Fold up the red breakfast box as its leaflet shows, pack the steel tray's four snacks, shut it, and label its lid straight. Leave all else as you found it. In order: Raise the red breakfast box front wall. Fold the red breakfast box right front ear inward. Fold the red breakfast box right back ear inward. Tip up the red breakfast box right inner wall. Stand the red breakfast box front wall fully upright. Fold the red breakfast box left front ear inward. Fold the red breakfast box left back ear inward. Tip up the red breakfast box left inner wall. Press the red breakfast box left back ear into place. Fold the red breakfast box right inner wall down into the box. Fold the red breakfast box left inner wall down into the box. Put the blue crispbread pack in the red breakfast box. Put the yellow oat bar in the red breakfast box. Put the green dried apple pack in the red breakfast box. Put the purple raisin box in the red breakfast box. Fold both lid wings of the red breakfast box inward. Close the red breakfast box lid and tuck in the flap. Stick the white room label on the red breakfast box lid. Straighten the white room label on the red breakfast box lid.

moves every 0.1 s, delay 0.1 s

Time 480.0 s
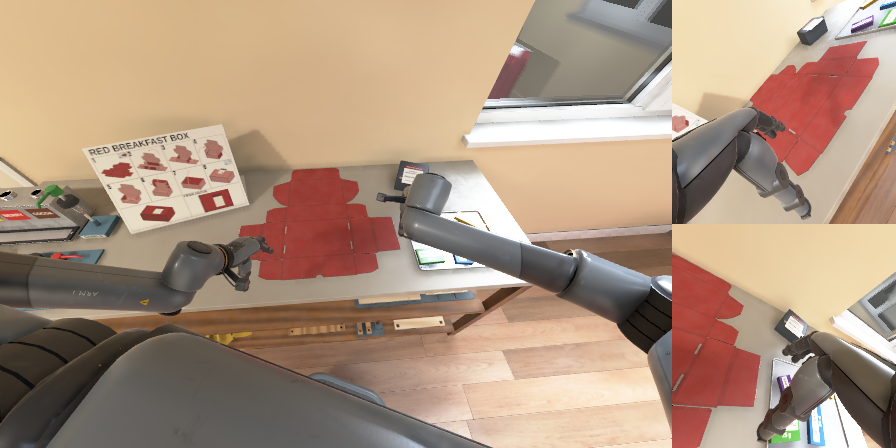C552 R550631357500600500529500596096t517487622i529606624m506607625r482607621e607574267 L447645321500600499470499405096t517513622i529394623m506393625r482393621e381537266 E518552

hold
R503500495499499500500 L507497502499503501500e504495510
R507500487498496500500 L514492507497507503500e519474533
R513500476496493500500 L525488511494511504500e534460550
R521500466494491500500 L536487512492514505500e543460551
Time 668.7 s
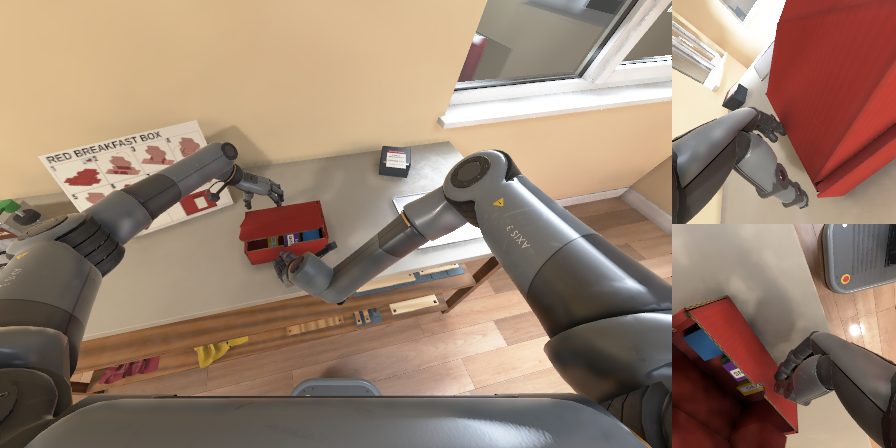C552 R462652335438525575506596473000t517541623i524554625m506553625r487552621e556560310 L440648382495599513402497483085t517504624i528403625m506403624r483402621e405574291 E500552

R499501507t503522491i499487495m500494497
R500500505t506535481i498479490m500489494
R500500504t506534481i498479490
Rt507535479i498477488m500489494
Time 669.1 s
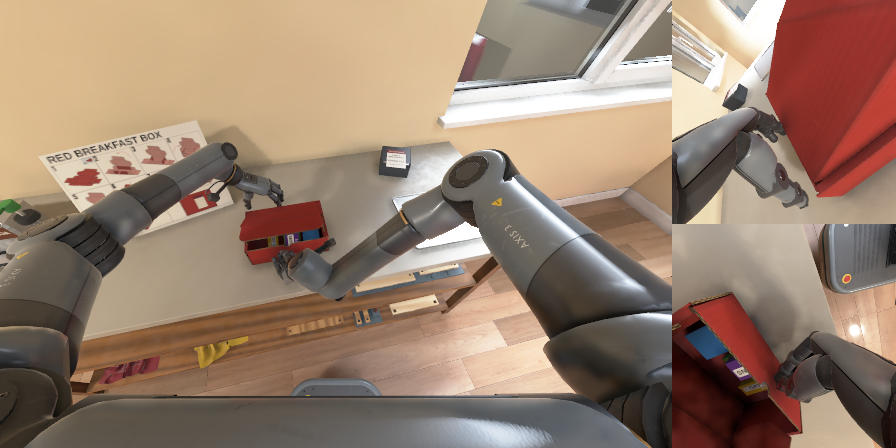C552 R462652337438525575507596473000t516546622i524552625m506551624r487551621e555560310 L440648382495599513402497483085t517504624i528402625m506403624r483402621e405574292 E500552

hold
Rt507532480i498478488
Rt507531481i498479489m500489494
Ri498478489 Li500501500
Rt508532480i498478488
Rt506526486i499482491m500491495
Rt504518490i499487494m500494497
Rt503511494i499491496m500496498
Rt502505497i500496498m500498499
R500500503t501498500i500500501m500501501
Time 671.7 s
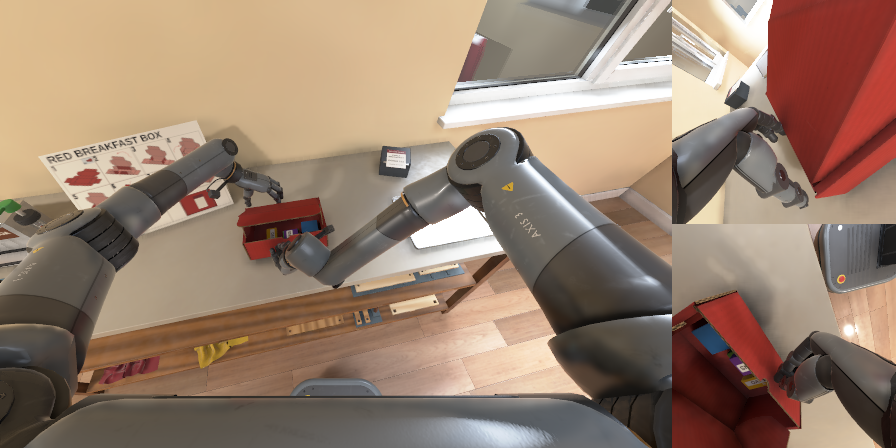C552 R461645341438529573507595468000t514548620i524552625m506554626r487551621e554553311 L439649386495599514402497482085t517504624i528403625m506403624r483402621e409574294 E500552

R498485513498501499500t501495501i500500501m500499500 L499505505
R497484514498501500500i500500501 L499505505
R497485515498500500500 L500506505
R498487515498500499500 L500507504
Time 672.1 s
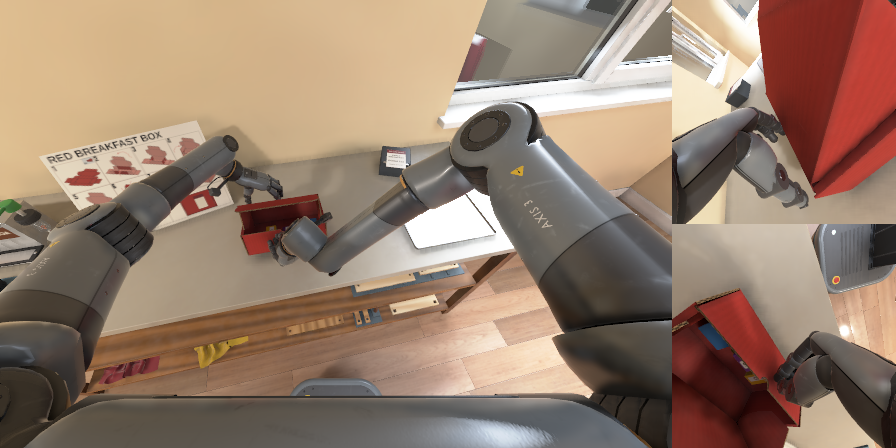C552 R460639344439533572508593464000t515543621i524553626m506554626r487551621e553545312 L439649389495599514402498482085t517504624i528402625m506403624r483402621e414574297 E500552

R498489515 L500507503
R497490514499500499500 L499507503
R498492513 L500507502499502501500
R498493512500501500500m500499500 L501507501
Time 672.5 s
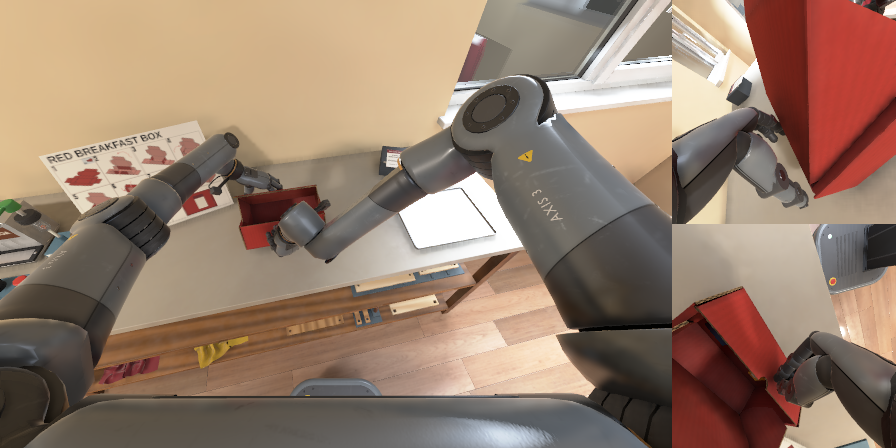C552 R459635348439536571509592462000t515543621i524553626m506554626r487551621e550538311 L438650391495599514402498481085t517504624i528402625m506403624r483402621e420574300 E500552

R498495511500501500500
R498496511500500500500 L501506499
R499497510500500500500m500499499e493492498
R499498508e493493498 L501506497
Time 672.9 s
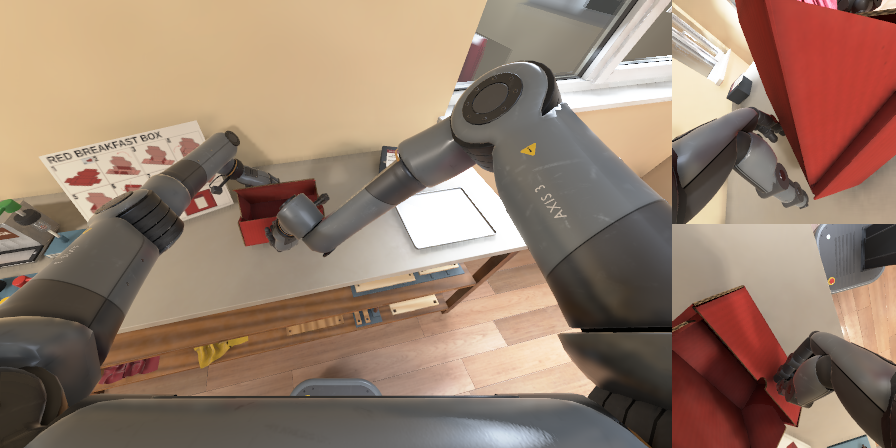C552 R459633350439536570509591460000t515543621i524552625m506553626r487551621e548535310 L438651393495599514402498481085t517504624i528403625m506403624r483402621e425573303 E500552

Rm500499499e496498499
Rt501501500
hold
Ri500500499m500498500
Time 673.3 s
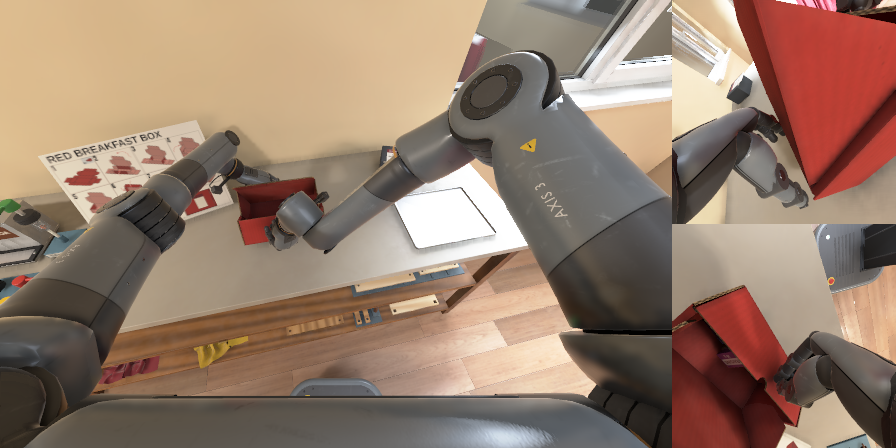C552 R458632350439537570509591460000t515542621i524552625m506553625r487551621e547532310 L438651393495599514402498481085t517504624i528403625m506403624r483402621e426572303 E500552

hold
hold
Rm500498499
Ri500500501 Li500498500
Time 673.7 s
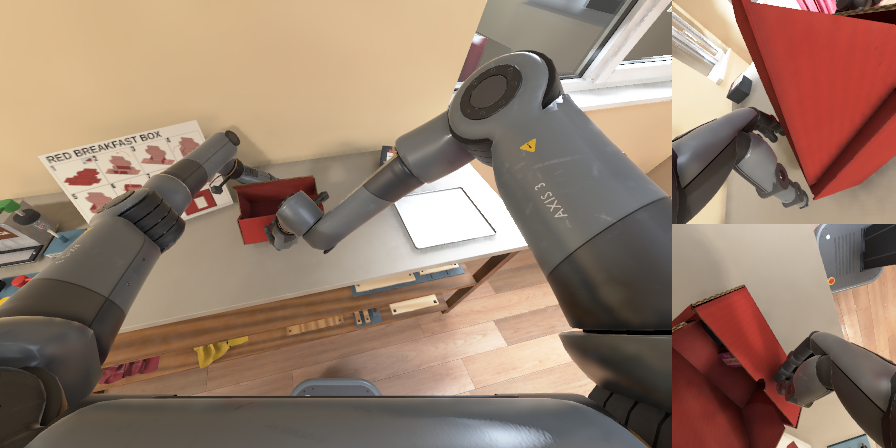C552 R458632350439537570509591460000t515542621i524552624m506552626r487551621e547532309 L438651393495599514402498481085t517504624i528403625m506403624r483402621e426572303 E500552

hold
hold
Li500499499
hold
R500502505i500501500 L501504496
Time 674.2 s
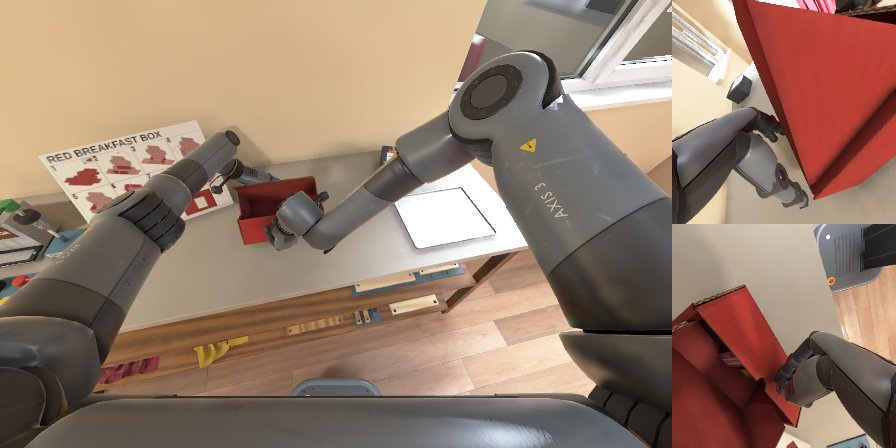C552 R458632350439537570509591460000t515542622i524551625m506552626r487551621e547532310 L438651393495599514402498481085t517504624i528403625m506403624r483402621e426572303 E500552

R501503503 L501503495
R502506500502500500500 L502502494
R502509497503500500500t500502499 L502501493i500499500
R503512495503501501500t500502499 L502500491
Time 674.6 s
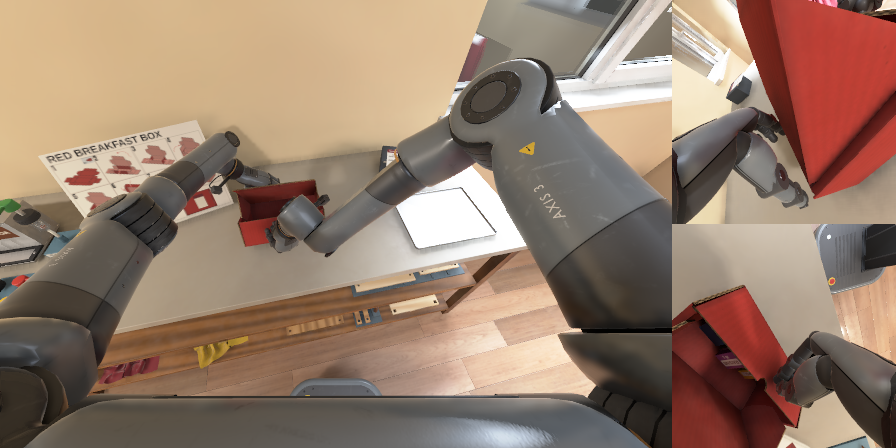C552 R459634349439536570509592461000t515541622i524550625m506552625r487551621e548534310 L438650392495599513402497481085t517504624i528403624m506403624r483402621e423573302 E500552

R503513494503501501500 L503500491
R503514494504500500500i500503501 L503500491
R503515494504500500500 L503500491
R503515495504501501500m500499499 L502500491
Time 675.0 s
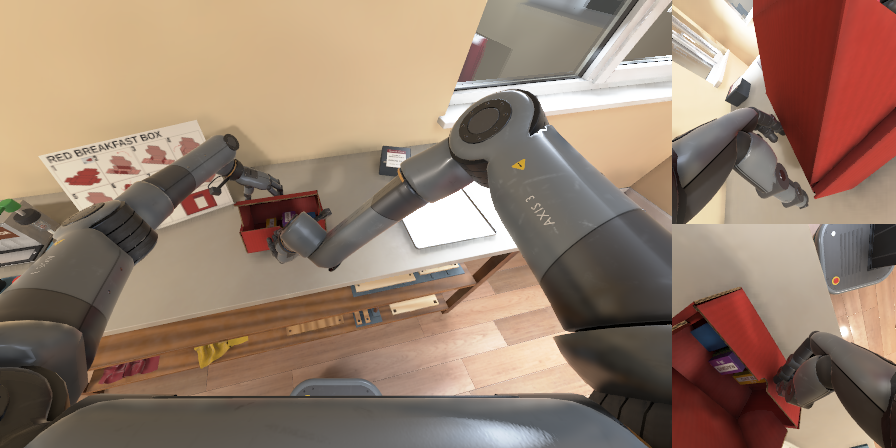C552 R460639344438532572509593465000t514541622i524550625m506552625r487551621e551542311 L439649389495599513402497482085t517504624i528402625m506403624r483402621e416574298 E500552

R502515496504501501500 L502500491
R502515496503500501500 L502500491e487496493
R501514497503500501500 L502500491e489497494
R501513498503500500500 L502500492
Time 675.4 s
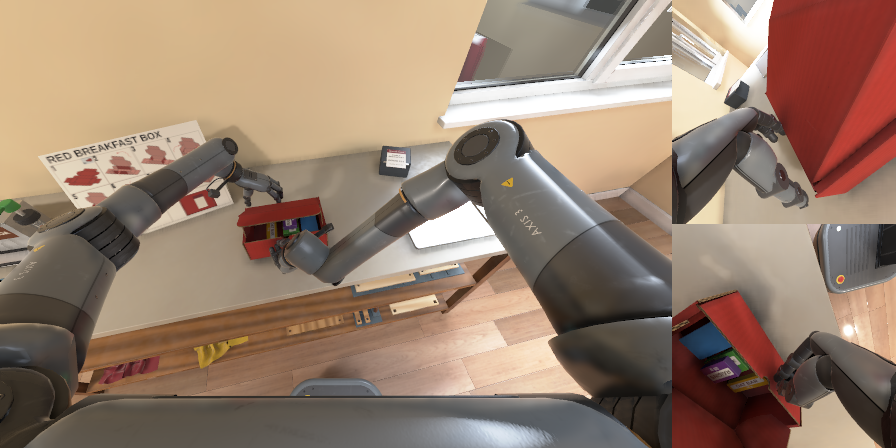C552 R461646341438529573507595469000t515542621i524553626m506552625r487551621e553550311 L439648385494599513402497482085t517504624i528402625m506403624r483402621e410574295 E500552

R501512498503500500500i500498499 L503501493
R501509499503500501500 L502501494i500500501
R501507499i500498499 L502500495
R501505500502500500500 L502500495
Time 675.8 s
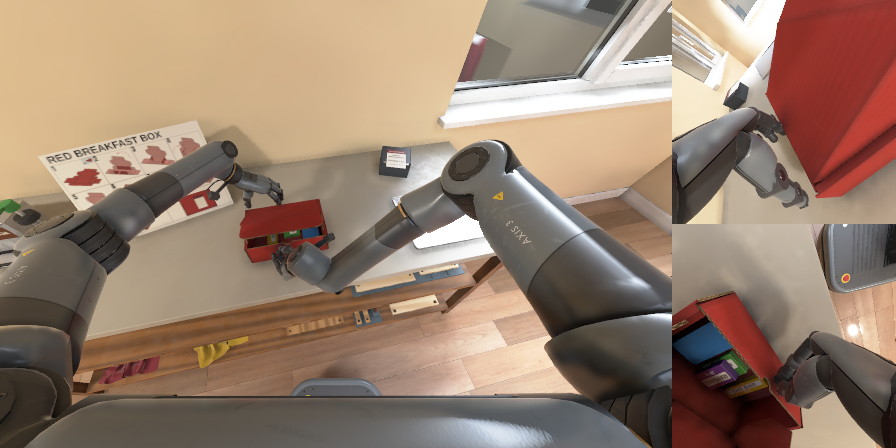C552 R461651339438526574506596472000t514541621i524550625m506552625r487551621e554557310 L440648383495599513402497482085t517504624i528402625m506403624r483402621e407574293 E500552

R501504500 L501501495
R502502495 Li500500499
R503500489t500502499i500505501 Li500499499
R504493482t500500499m500500499r500501500
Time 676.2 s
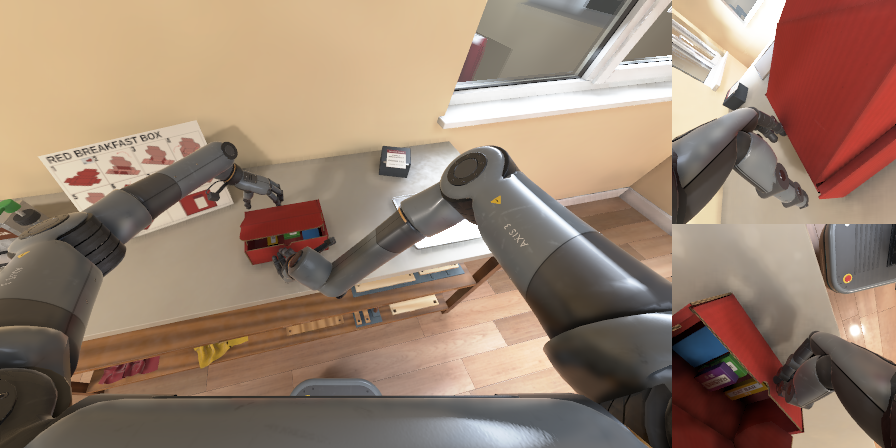C552 R462652337438525575507596473000t514541622i524549625m506552625r487551621e554559310 L440648382495599513402497482085t517504624i528404625m506403624r483402621e406574292 E500552

R507485479t500498500i501507502m500501500r500503500 Li500499499
R508478478t500490501i501510501m500509501r499508500 Li500499499
R508475478t500494501i501507500m500504500r500505500
R508474482t500491501i501510500m500508500r499508500
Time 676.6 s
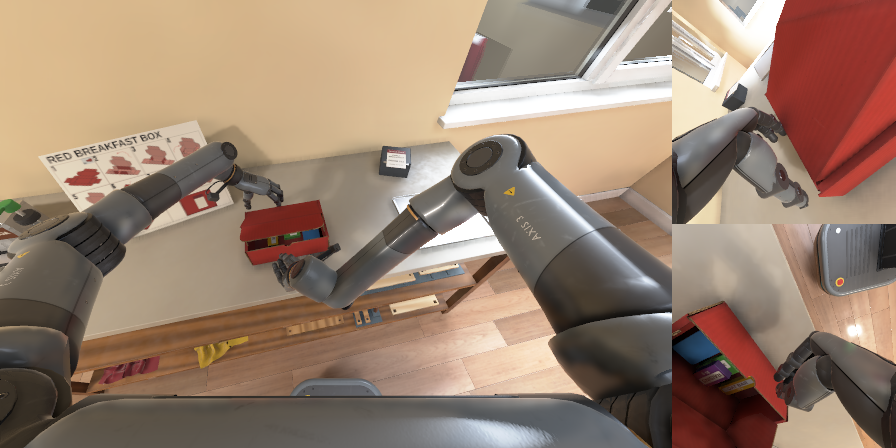C552 R465645328438525574507596473003t514536622i524556626m506556625r487556621e557555311 L440648382495599513402497483085t517504624i528404624m506403624r483402621e406574292 E500552

R508473486t501498501i500504500m500502500r500503500 Li500498500
R507473491499500500500t501494501i501507500m500508500r499507500
R507473497t501498501i500501500m500503500r500502500
R507472501499500500500t501494500i501506499m500507499r499507500
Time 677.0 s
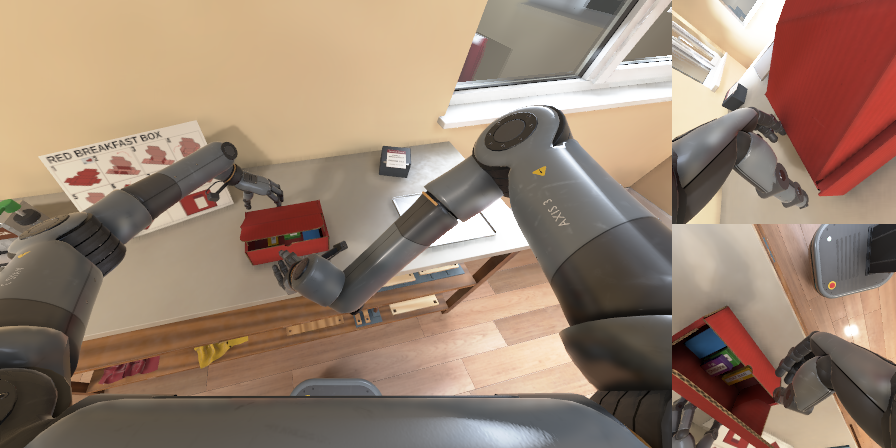C552 R468633323438526574507596472016t515530623i525563626m506562625r486562621e561546311 L440648382495599513401497483085t517504624i528402624m506403624r483402621e406574292 E500552

R506472503498500500500t501499500i500501499m500501499r500501500
R505474504t501494500i501506499m500506500r499506500
R505478504499500500500i501505500m500506501r499506500
R503487502m500505500
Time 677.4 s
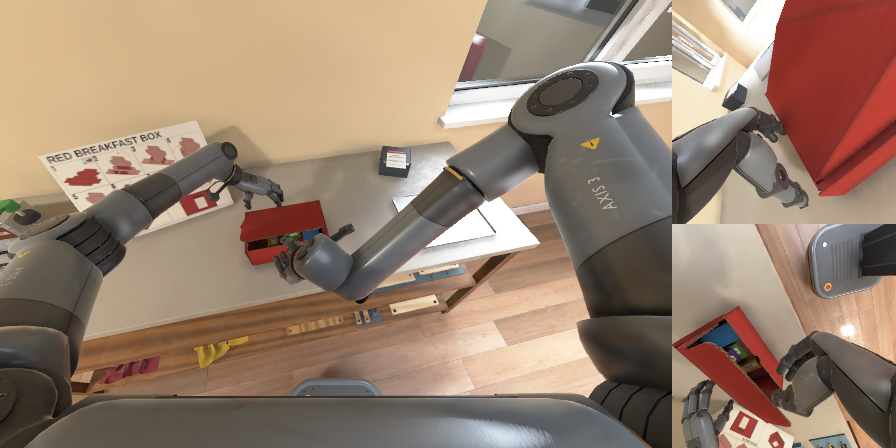C552 R471622324438527574507595470025t516526623i525567625m506567624r486567621e566534310 L440648382495599513401497483085t517504624i528402624m506403624r483402621e406574292 E500552

R501495501r500503500
Ri500501500 Li500500501
hold
Rt501500500i500499500r500499500 L500500500500500501500
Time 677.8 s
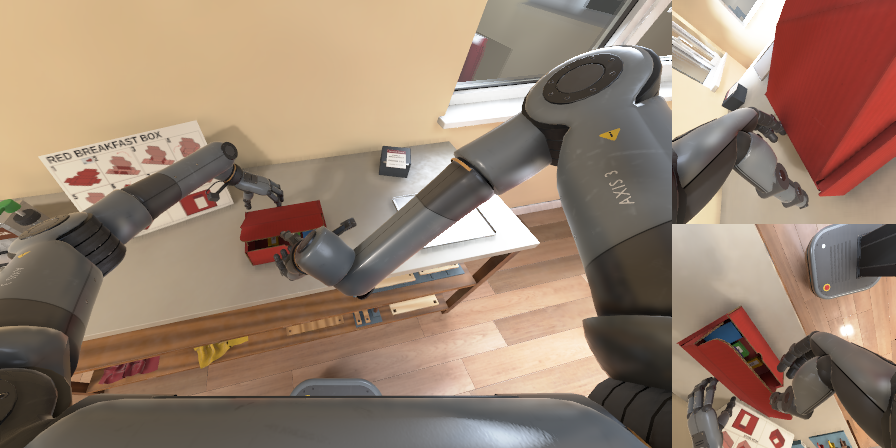C552 R471620325438528573507595470031t516523623i526571625m506571624r485571621e567531309 L440648382495599513401497483086t517504624i528402625m506403624r483402621e406574292 E500552

R499502506i500499500 L502498500499499506500i500501500
R498505513t500501500i500498500m500499500r500498500 L504495499498497513500
R497507517t500504500i500498500 L505493499497496517500i500501499
R497507518501499500500t500500501 L506493500496496518500
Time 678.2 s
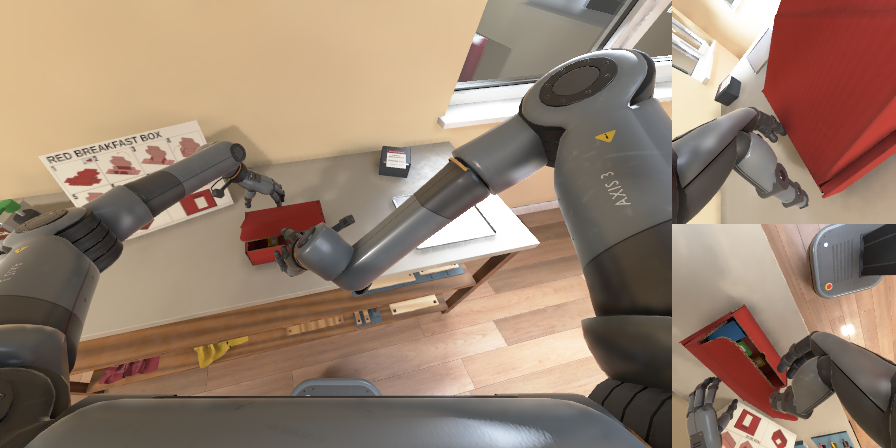C552 R471621328438528574507595470030t517523623i526569625m506570624r485570621e567532309 L441647382482598510403484480085t517504624i528403625m506403624r483402621e406572293 E500552

R498506519t500502500i500498500r500498500 L506494500496496518500
R498506518t501512497i499492498m500496499r500496500 L506493499496496518500i500498500m500499500
R498504512501500500500t500504500i500497500m500497500 L506495498496491514500i500498500
Rt501507499i500496499m500498500r500495500 L506497496497486508500i500498500
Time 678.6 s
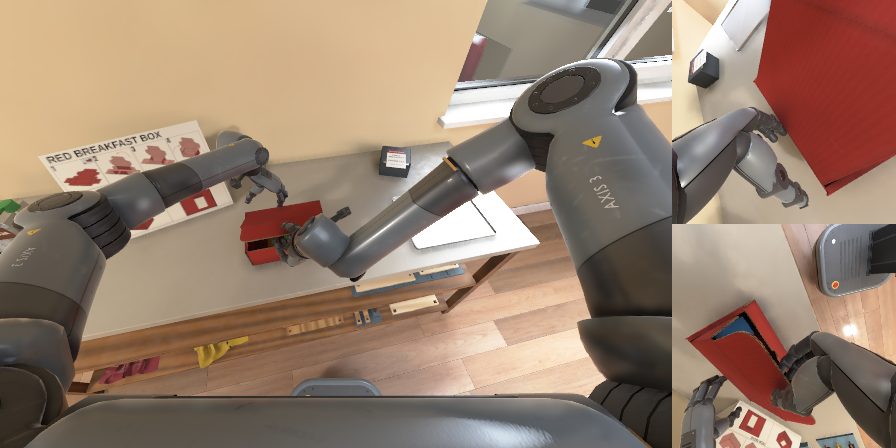C552 R469624336438527573507596471020t517530622i525564624m506568624r486567621e565534309 L442644381457590502412459476085t517504624i528403625m506402625r483402621e410567297 E500552

R500500500501500500500t501513496i499493498m500497499r500496500 L505498495498483504500i500498500e502495502
Rt503525490i499486495m500493497r500496500 L505498495499481503500t500501500m500499500r500499500
R500499500502500501500t503527488i499485494m500491497r500497500 L505498496499481503500
Rt503524488i499486494m500492497 L505499496498481502500
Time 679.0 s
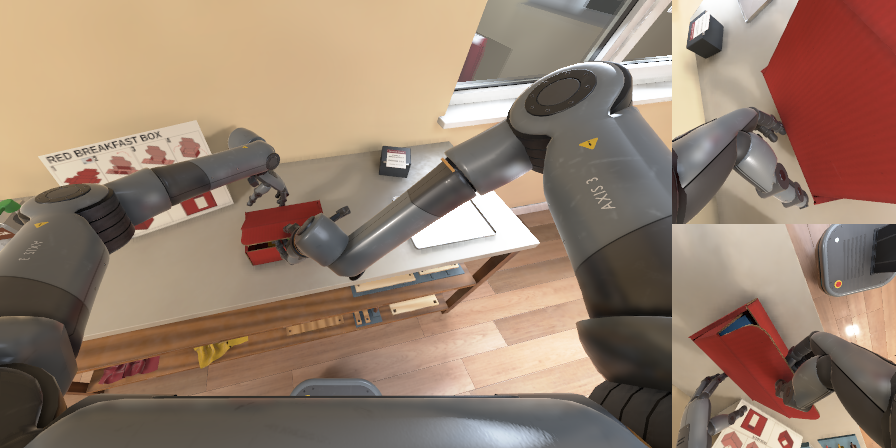C552 R469624337437525574507596473001t518543619i525557622m506563622r486562621e565534310 L444643379452587488424452455087t517505624i528401625m506402625r483402621e412566299 E500552

Rt503520490i499485494m500495499 L504499496498482502500
R500499500502500500500t504521489i498481493m500494499r500497500 L504499496499484502500
Rt504522488i498480492m500493498r500496500 L502499497499490502500
R499500500t504523487i498479491m500492497r500495499
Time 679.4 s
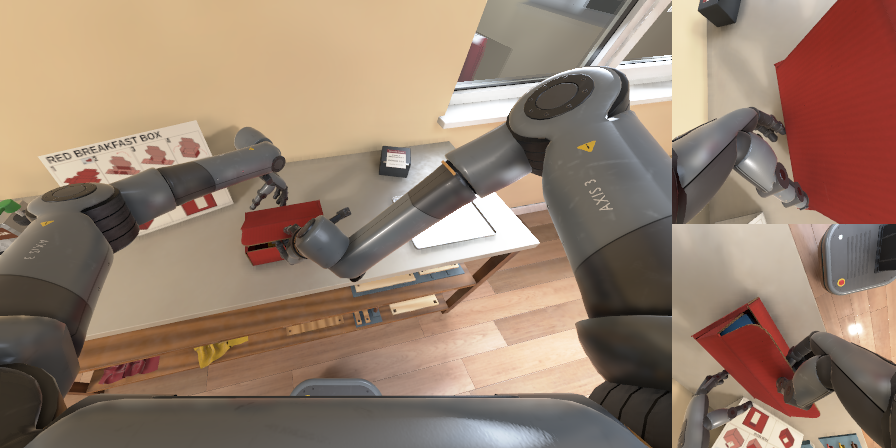C552 R469623337437523574506597475000t518545619i525558623m506559622r486560622e566536310 L446642377454585474439449439088t517505624i528401625m506401625r483401621e413566299 E500552

R499500501501499500500t504525486i498479490m500492497r501493497
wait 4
Rt505526486i498479491r500496499
hold
R500499500
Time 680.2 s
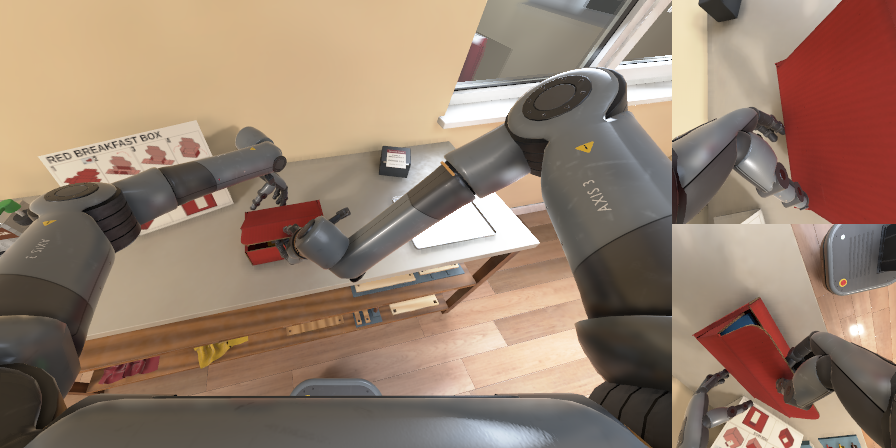C552 R469623337437523574507597476000t518544620i524556623m506558622r486558621e565536310 L446642377454585473440448439088t517505624i528401625m506401625r483401621e414566300 E500552

hold
hold
R500500501507500502500
R500502502513499504500
R500503502515499504500
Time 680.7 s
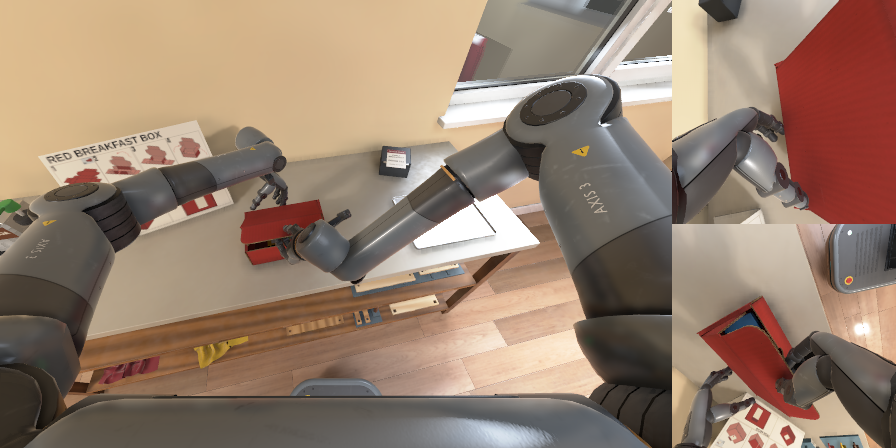C552 R469623337437517576505598482000t518543620i524556624m506557622r486557621e566537310 L446642377454585473440448439088t517505624i528401625m506401625r483401621e414566300 E500552

R500503502516500504500
R499503502516500504500 Li500501500
R499503504516500504500t505528485i498478489
R499504504516500504500 L501500499
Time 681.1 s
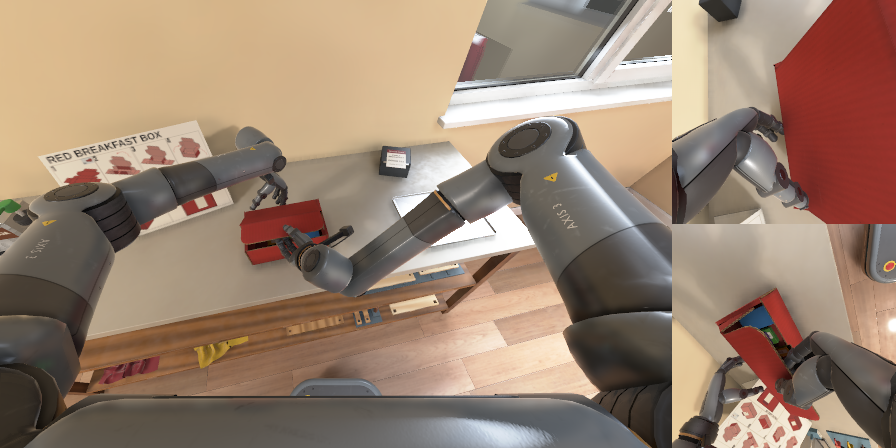C552 R469624338436496577499600505000t518543620i524557624m506557622r487556621e567549310 L446642377454585473441448439088t517505624i528401625m506401625r483401621e414566300 E500552

R499506505515500504500
R499507505515500503500
R499507507516500503500
R499506508516499504500
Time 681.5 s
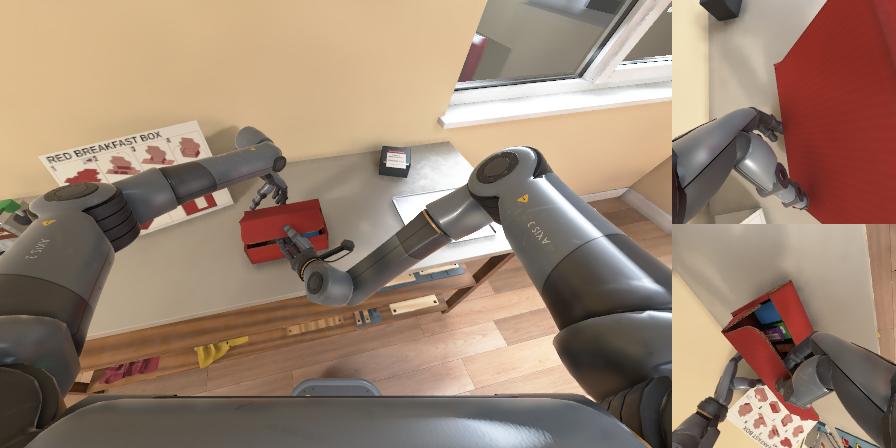C552 R468625340437475574494596527000t518542621i524556624m506556622r487555620e565559310 L445642377454585473441448438088t517505624i528400624m506401625r483401621e414566300 E500552

R498506508515500504500 Li500503501
R498506508512500503500t505529483r500499500
R499506507509500501500
R499506507507500501500
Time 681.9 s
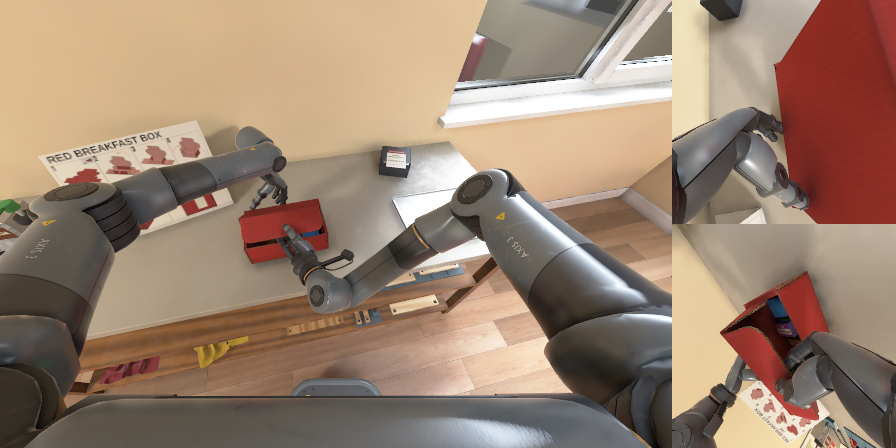C552 R468627342438458567488588545000t518542621i524556624m506556622r487556621e561567308 L446642377454585473441448438088t517505624i528400625m506401625r483401621e414566300 E500552

R499506508507500501500 Li500504501
R499506508507500501500
R499505508506500501500
R499503506 Li500504501
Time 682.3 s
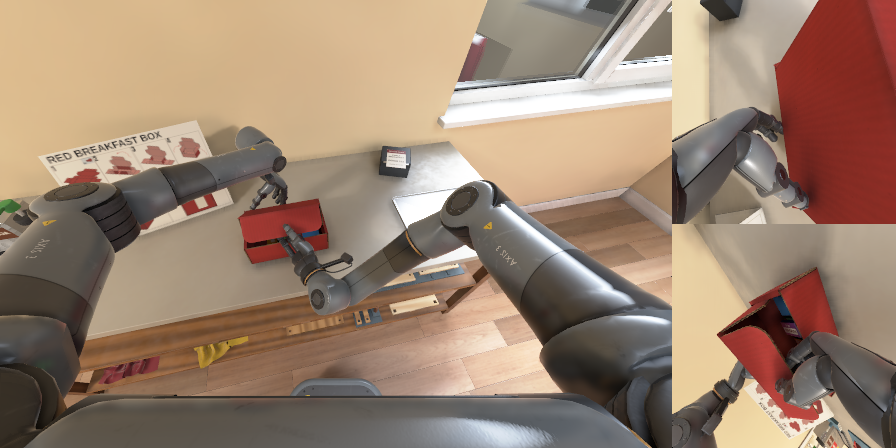C552 R467629344439450561487583554000t517543621i524555623m506557622r487557621e558572307 L446642377454585473441448438088t517505624i528400625m506401625r483401621e414566300 E500552

Li500504501
Li500504501
hold
Li500505501
R499501504 L499501499500503499500
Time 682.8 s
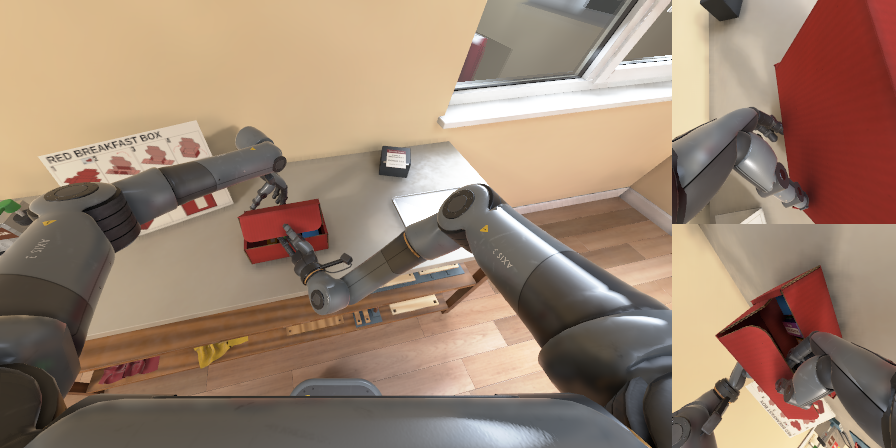C552 R467629344439448560486582556000t517543621i524555623m506557622r486558622e557573306 L446642377454585473441448438088t517505624i528401625m506401625r483401621e414566300 E500552

R499502505497500500500t505526486i499481491m500494498 L498501500500504499500t500501500i500504500m500499500
R499503505494500499500t504519491i499485493m500496499r500498499 L499500499499503500500
R500503505492501498500t503512495i499490496m500498499r500498500 L500500498498501500500r500499500
R500503504490501497500t501504499i500497499m500499499r500499500 L501499498498500501500i500503501
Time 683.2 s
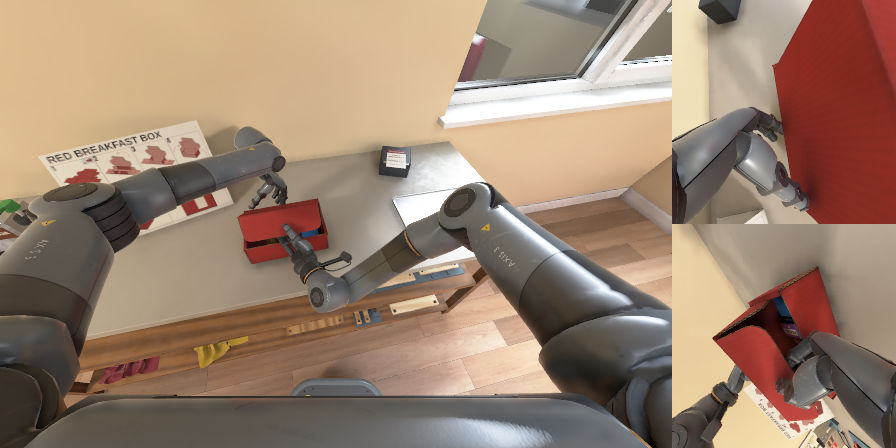C552 R467630345439451562486584553000t517542621i524555623m506557623r486559622e558573307 L445642378453585475439449440089t517506624i528401624m506401625r483401621e413566300 E500552

R500503504489500497500t500501500i500501500m500500499 L501499498498499501500t500501500i500502501m500499500r500498500
R500503502486500497500t500500499i500502500m500501499r500499499 L502499498498498501500
R501503501483500496500t501502499m500500499e506481505 L502499498497496501500m500498500
R500503500482500495500t501502499i500502500m500501500r500500499 L502499498497496501500i500503502
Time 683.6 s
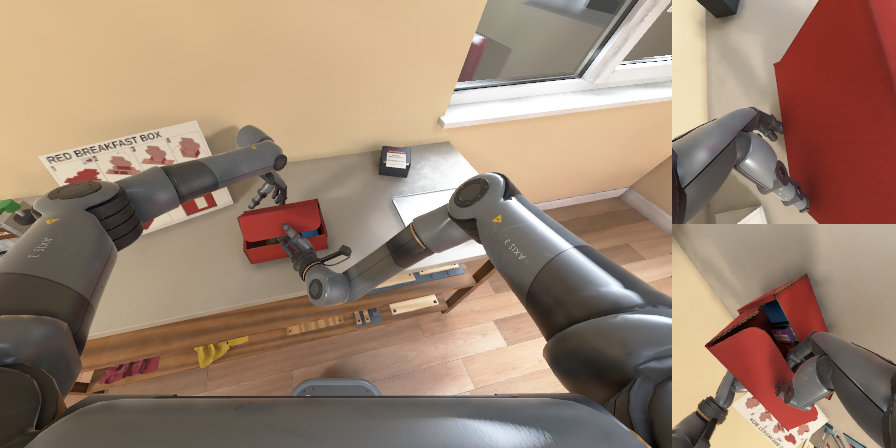C552 R467632345437466570491593537003t516537622i524556623m506558622r486561623e560569308 L445642377453583471442446439091t517507624i528400624m506400625r483399622e414566300 E500552

R500502500482500495500t502501499i500504500m500504500r500502499 L502499498498496501500t500501500i500502501r500499500
R500502499481500496500t502493500i501509501m500510501r500504498 L502499498498496501500i500502501m500499500
R500503498481500496500t503495501i501506501m500507502r500505498 L502499498497495501500t500502499i500501500m500498500r500498499
R501503498481500495500t503490501i501508501m500507502r499507498 L503499498497494502500i500499500
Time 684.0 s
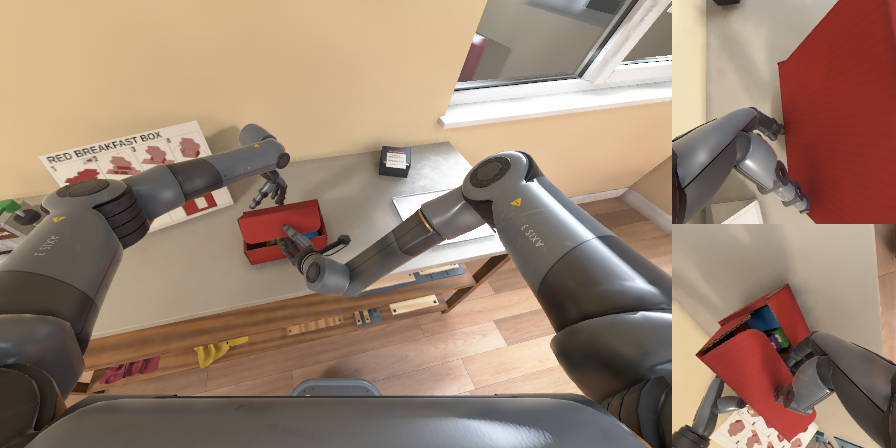C552 R467634345436489576497599512015t516531622i525562624m506565623r486565622e563561310 L445641377453581465448443436092t516508623i528401626m506398625r483398622e417566301 E500552

R501502498480500495500t503492501r500505499 L503499497497492502500t500502499i500497499m500498500r500498500
R501502498480500495500t502492501i501506500m500503500r500503500 L503498497497491501500
R500502498480500495500t502494501 L503498497497491501500i500497499
R500502498480501495500t502495501i500504500m500502500r500501501 L504499497497491501500t500502500i500496499m500499500r500499500
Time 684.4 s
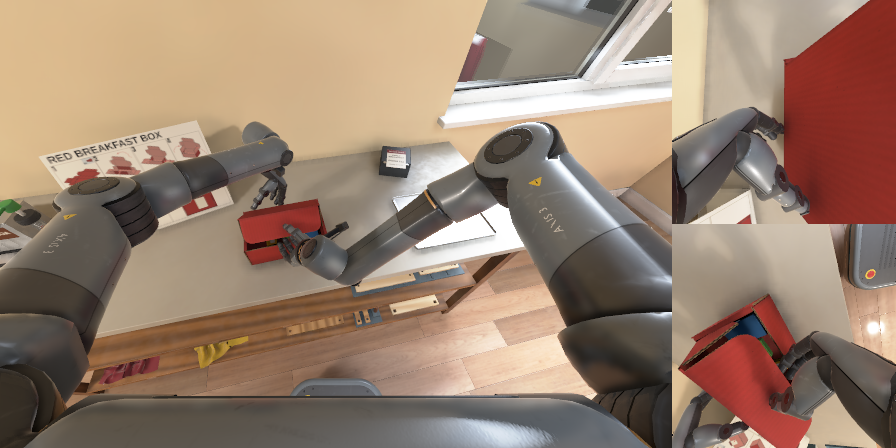C552 R467636343435514575504599485032t517520623i525569624m506570624r485571620e563551311 L446641376456579457458440432096t516510622i529398625m506396625r482396621e419566303 E500552

R500502499480501495500t502498500 L504499497497490501500t500501500i500497499
R500505500482500496500t502501500 L504499497498490500500t501501500i500497499m500498500r500498500
R500507501485500496500t502504500m500501500 L504500497500491499500m500499500r500499500
R500508502487500496500t501506500 L504500497500491499500t501501500m500498500r500499500e496498498
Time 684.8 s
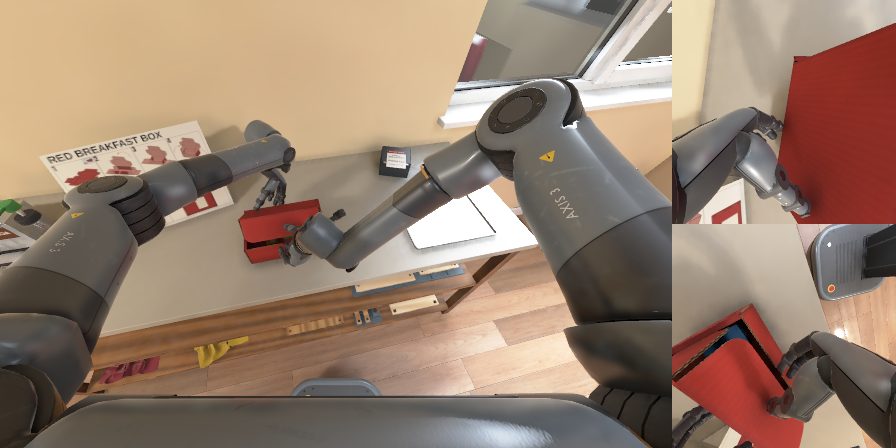C552 R468638342437534570509592463040t517515624i526571624m506571624r485572621e558539311 L447640375461577449469437429096t516511622i529393623m506395625r482395621e422566304 E500552

R499508503487501497500t501506500 L504501496500490499500t500501500m500499500e496496499
R499507504487501497500t501505500 L504501495502489498500t500501500m500498500r500499500e491499497
R499505505488500497500t502504500 L504501495503490498500t500501500m500499500
L502501495502494498500r500499500
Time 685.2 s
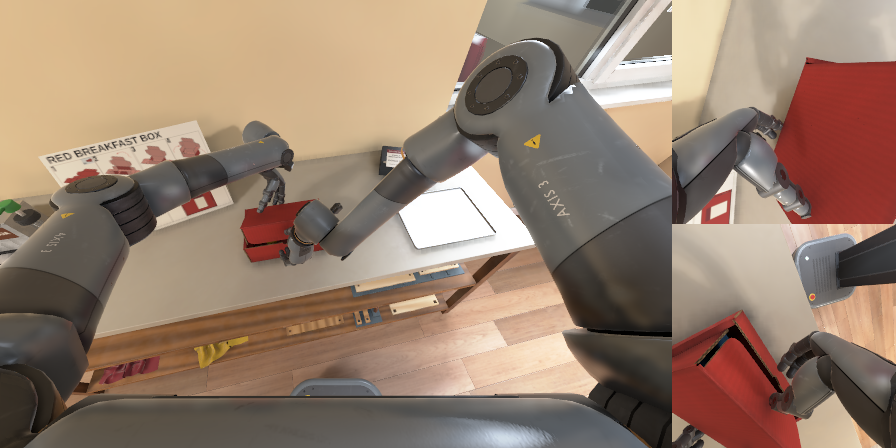C552 R468642342439551561514583446032t516523623i526572624m506572624r485572621e547530309 L448640373472579446481440422096t517512622i529391622m506393625r482394621e419565302 E500552

R499500503497501499500t502499500 L502501497i500504502
Rt501497501 Li499506502
Rt501496501 Li499507503
Rt501495501 Li499507503
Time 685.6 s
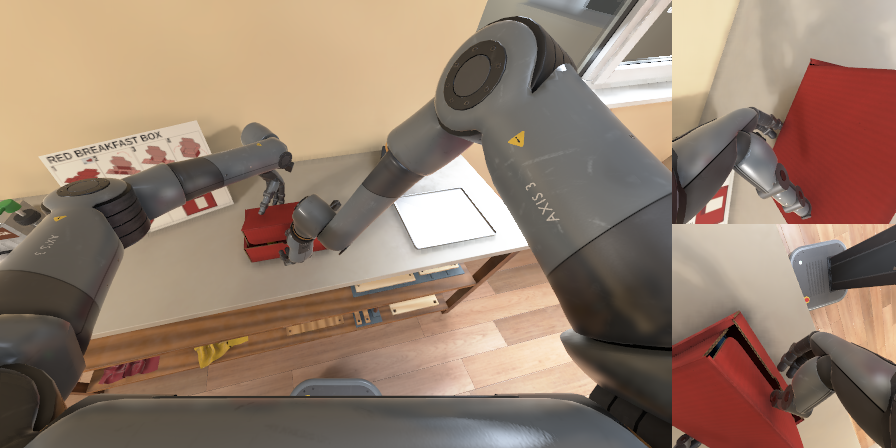C552 R468642342440554559515580442029t517526623i526572624m506572624r485572621e540525307 L449640373475580446484442420096t517513622i529390622m506393625r482393621e417565301 E500552

Rt501494501 Li499508503
hold
Rt501493501 Li499509503
hold
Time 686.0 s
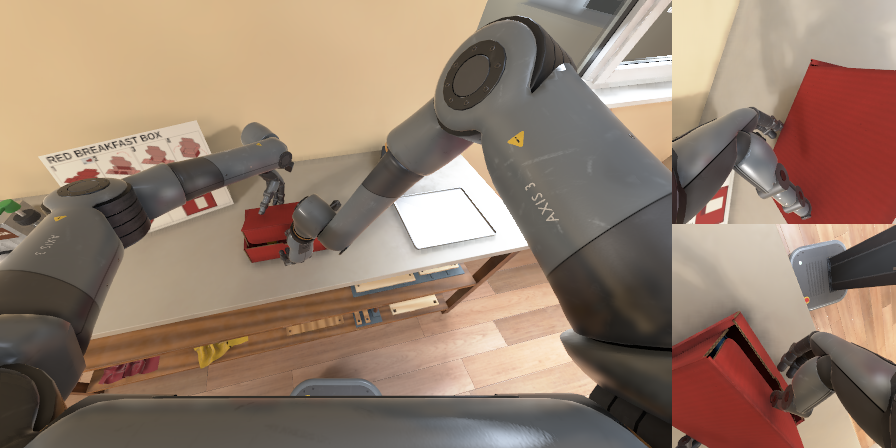C552 R468642342440554559515580442030t517525623i526572624m506572624r485572621e540525306 L449640373475581446484442420096t517513622i529392623m506393625r482393621e417565301 E500552

Rt502492501
Rt502492501
Rt502492501
hold
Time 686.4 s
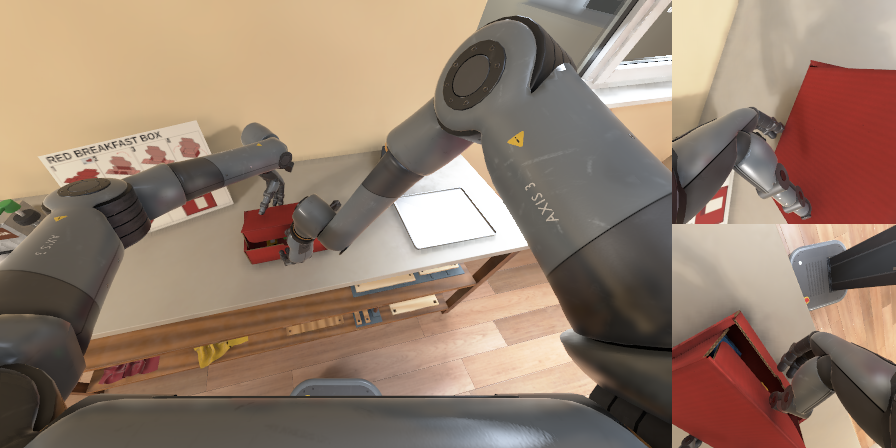C552 R468642342440554559515580442033t517523623i526572624m506572624r485572621e540525306 L449641373475580446484442420096t517513622i529396624m506393625r482393621e417565301 E500552

Rt501493501 Li500503501
hold
Li500502501
hold
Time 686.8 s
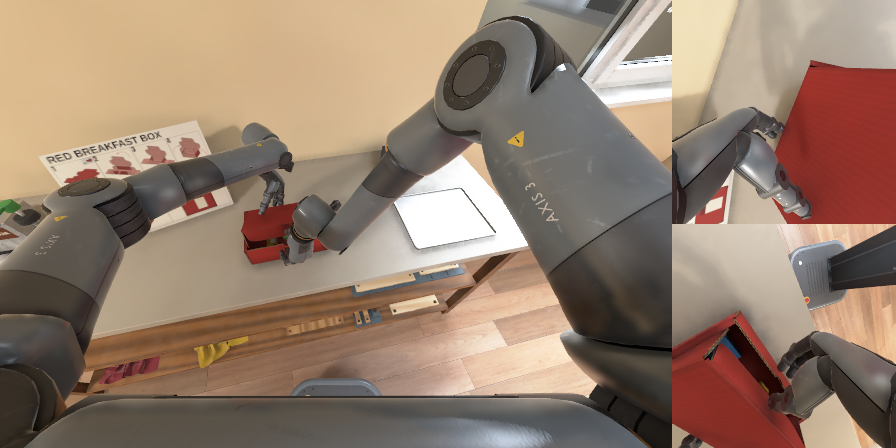C552 R468642342440554559515580442035t517521624i526572624m506572624r485572621e540525306 L449641373475580446484442420096t517513622i529396624m506393625r482393621e417565301 E500552

Li500502501
Rt500496500
hold
Rt500497500
R499502500498501500500t500502500r500499500 L502500499501499500500
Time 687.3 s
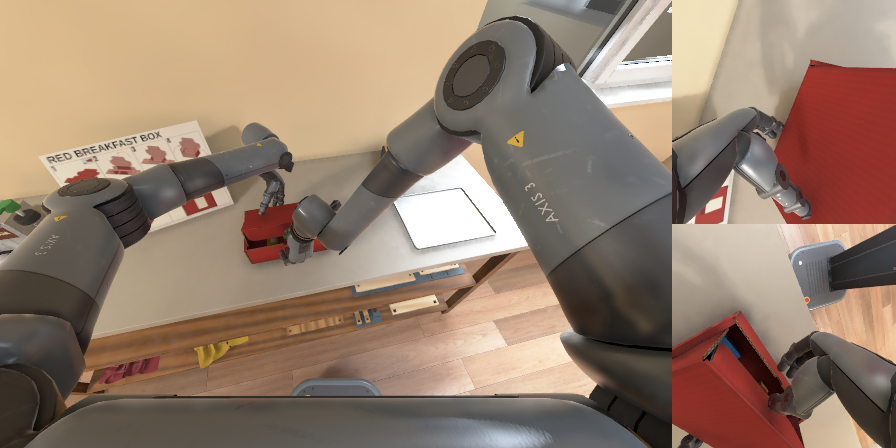C552 R468642342440554559515580442036t517520624i526572624m506572624r485572621e540525306 L449641373475580446484442421096t517513622i529394624m506393625r482393621e417565301 E500552

R499505498495502499500t501512498i500495499m500497499 L503501500502498499500i500503501
R499506498494503499500t502522495i499489498m500494499r500498500 L503502499505496499500
R499505500494502499500t503531489i499483495m500490497 L502502497508494498500
Rt503522492i499486496m500491498 L502502496507495498500i500499500
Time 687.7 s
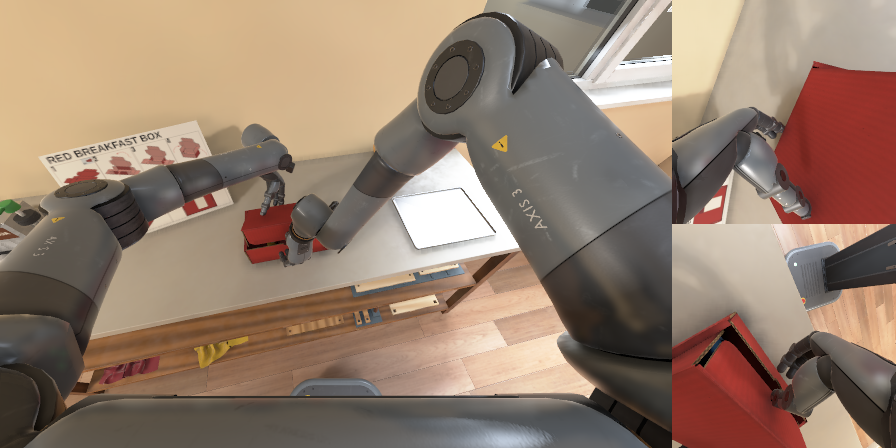C552 R467644341442558558515577438021t517531622i525567624m506569624r485571621e534524304 L450641373477583448487445418096t517513622i529397624m506393625r482393621e415566300 E500552

Rt499481505i501508502m500503501e496501499 L502501497504497499500
R500500500499500500500e505504503
Rm500507502e508504504 Li500499500
Rt499483503m500503501e509505505
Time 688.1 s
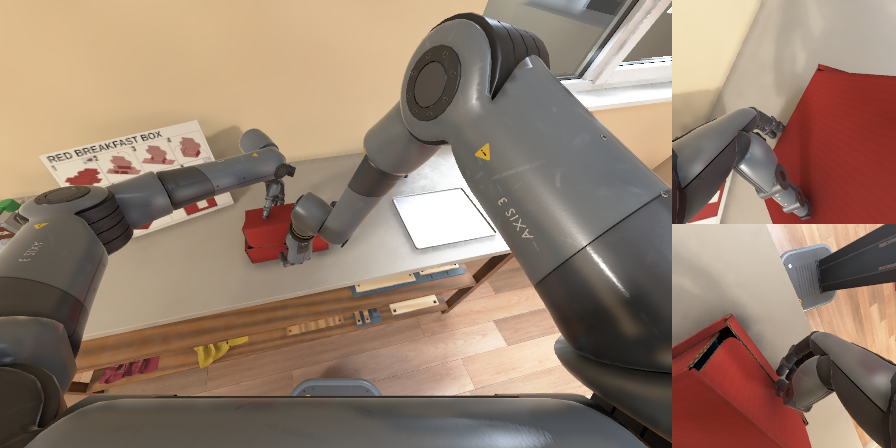C552 R467645341443560556515575435014t518535621i525566624m506567624r485570621e531523303 L451641372481586453491451413096t516513622i529395624m506393625r482393621e412566298 E500552

Rt499487502e510505505 Li500499500
Rt499489501e510504504
Rt499491501e509505504
Re510505504 Lt502501500
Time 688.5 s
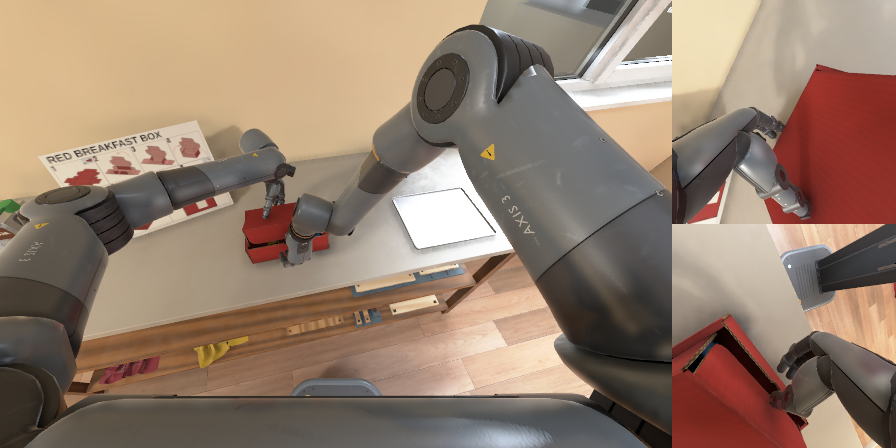C552 R468645341443560556515574435030t517523624i526569624m506569625r485570621e534525305 L451642372481586453490451413096t516513622i529394624m506393625r482393621e412566298 E500552

Re510508505
Re511508505
Rt500496500e510507504
Re511508504 Lt502501500
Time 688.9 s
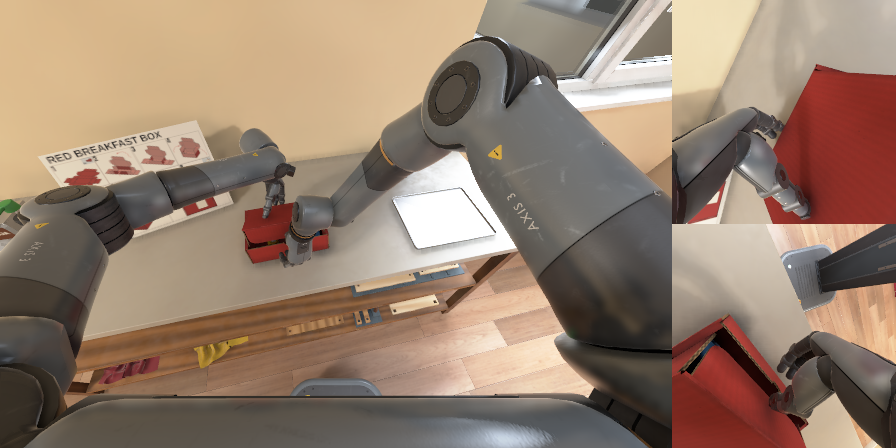C552 R468645341443560556515574435032t516521624i526569624m506569625r485570621e538528307 L451642372481586453490451414096t516513622i529394623m506393625r482393621e411566298 E500552

Rt500497500e513511505
Re514511505
Rt500498500e515513505 Lt502501500
Re516512504
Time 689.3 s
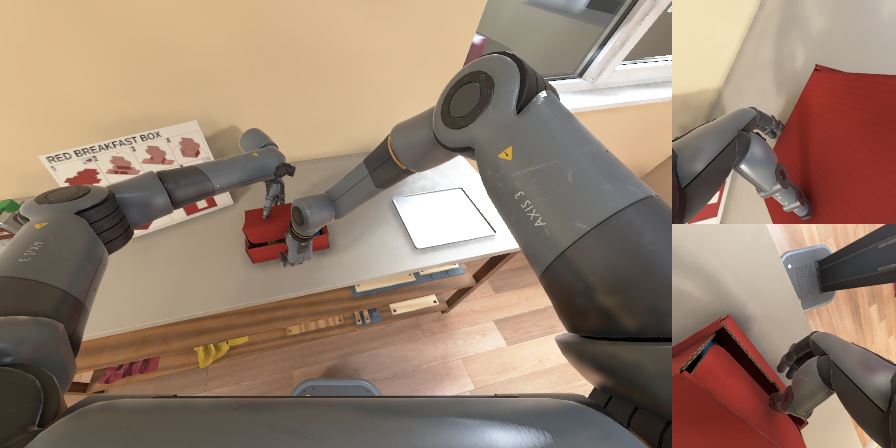C552 R468645341443560556515574435032t517521624i526569624m506569625r485570621e543532309 L451642372481586453490451414096t517513622i529394623m506393625r482393621e411566298 E500552

Rt500499500e515516504
R499499501e518519504
Re519519503
R500500501499500500500t500501500m500499500r500499500e516519502 L500501499502500500500
